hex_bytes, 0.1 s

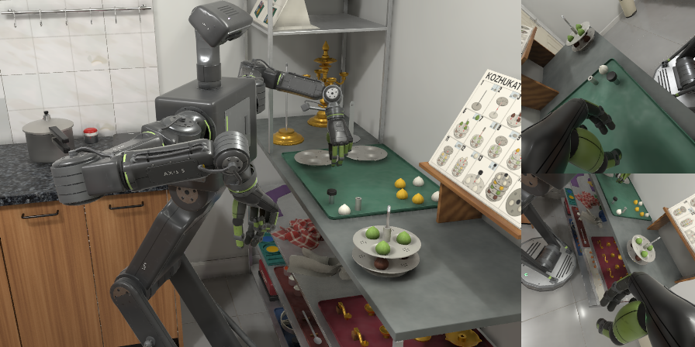R -37 577 1063, -14 97 -18, 58 23 78, 18, tips 15 31 124, 23 63 126, 6 63 125, -10 40 66, -21 39 60. L 245 710 1887, -2 99 14, -19 -14 97, 30, tips 16 -24 125, 24 -69 125, 6 -70 125, -10 -40 66, -21 -39 59. Base. Camera 800, 0 37 93, 100 1 0

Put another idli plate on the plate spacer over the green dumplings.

8078017FD800800800D168008008008008008008008008008008008008008008008278C28537F17F38D0BE27F382480D80D7FA80080281180080080D81A80080081A800800800
